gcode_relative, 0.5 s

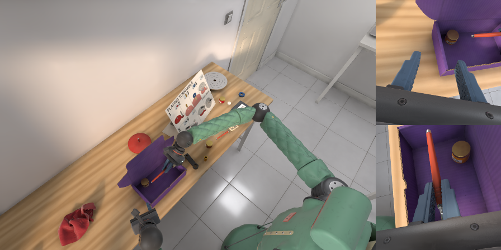R 764 182 127, 1 69 -72, 100 -2 0, 11. L 676 409 211, 70 -27 -66, -34 -94 2, 51. Base. Camera 384 471 1249, 36 -43 -82, -73 -68 4

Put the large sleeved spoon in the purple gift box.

T1 G91 G1 X12.8 Y48.3 Z-0.3 A0.1 B0.2 C0.9 S0.0
T2 G91 G1 X-28.0 Y31.6 Z21.9 A-0.1 B-2.9 C-8.5 S50.9
